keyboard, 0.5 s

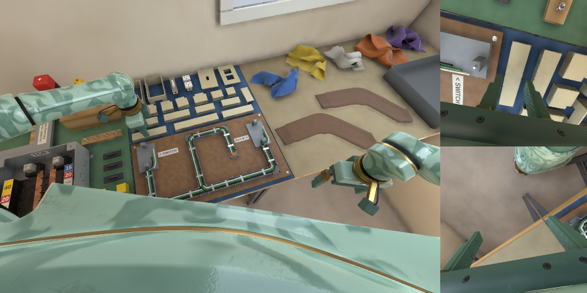R 330 531 141, 0 100 -1, -99 0 14, 110. L -276 596 374, 0 100 1, -30 -1 95, 37. Base. Camera 645, 0 89 45, 100 0 0

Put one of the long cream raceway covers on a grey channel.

L> f33
